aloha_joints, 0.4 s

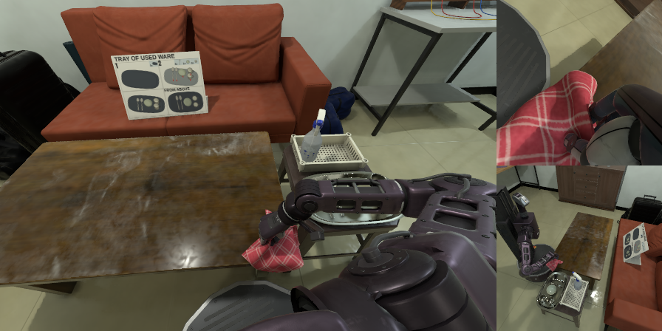R joints 20 75 -54 134 72 -52 -25, 268 -178 16, -9 -11 -99, 22 97 -13, 0, tips 20 45 99, 17 56 106, 3 40 102, -10 44 102, -24 46 92. Torso joints 305. Base. Head -24 49. Camera 121 -34 573, 60 -27 -75, -41 -91 0
[0.355, 1.308, -0.951, 2.345, 1.250, -0.899, -0.437, 0.00, 0.020, 0.045, 0.099, 0.017, 0.056, 0.106, 0.003, 0.040, 0.102, -0.010, 0.044, 0.102, -0.024, 0.046, 0.092, 0.305, 0.000, 0.000, 0.000, -0.420, 0.851]

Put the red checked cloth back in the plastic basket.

[0.408, 1.248, -0.896, 2.195, 1.211, -0.936, -0.231, 0.00, 0.017, 0.061, 0.089, 0.017, 0.035, 0.098, 0.003, 0.037, 0.100, -0.010, 0.045, 0.102, -0.024, 0.046, 0.092, 0.304, 0.000, 0.000, 0.000, -0.420, 0.851]
